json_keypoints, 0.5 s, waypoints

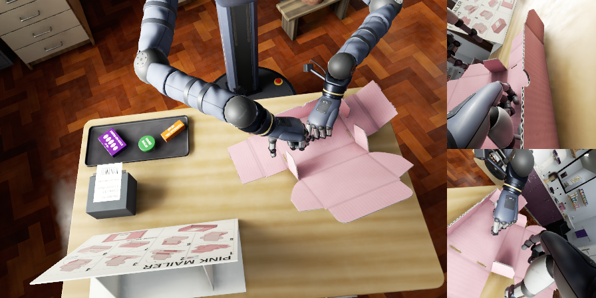R 642 -73 124, 27 7 -96, 0 100 7, 54, tips 15 -2 125, 15 90 126, 6 43 74, -10 41 66, -22 39 60. L 571 61 -3, 23 13 -96, -53 85 -1, 23, tips 13 -20 105, 17 -72 105, 7 -44 73, -10 -41 65, -21 -39 58. Camera 1003 -280 943, -45 4 -89, 28 95 -10
{"right": {"points": [609.7, -81.4, 238.8, 641.9, -109.8, 120.8, 642.2, -36.2, 126.3], "thumb": [15.1, -1.9, 124.5], "index": [15.0, 90.4, 125.5], "middle": [6.0, 43.5, 74.0], "ring": [-9.9, 40.5, 65.8], "little": [-21.7, 38.9, 59.5]}, "left": {"points": [543.5, 45.5, 113.1, 559.8, 79.4, -2.9, 582.4, 43.0, -2.4], "thumb": [12.8, -20.0, 105.1], "index": [17.0, -71.9, 104.7], "middle": [6.5, -43.8, 73.5], "ring": [-9.7, -40.5, 64.7], "little": [-21.3, -39.5, 58.2]}}

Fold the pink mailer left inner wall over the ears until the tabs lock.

{"right": {"points": [620.2, -79.3, 215.1, 652.9, -104.2, 98.0, 652.0, -41.1, 101.4], "thumb": [15.1, 5.5, 124.7], "index": [15.1, 81.2, 125.5], "middle": [6.3, 43.7, 73.9], "ring": [-9.9, 40.6, 65.4], "little": [-20.7, 38.8, 58.7]}, "left": {"points": [545.8, 47.6, 92.2, 558.8, 84.7, -23.8, 584.8, 43.3, -23.8], "thumb": [16.1, -17.1, 107.1], "index": [16.1, -77.2, 107.7], "middle": [6.5, -43.8, 72.7], "little": [-21.1, -39.5, 58.3]}}
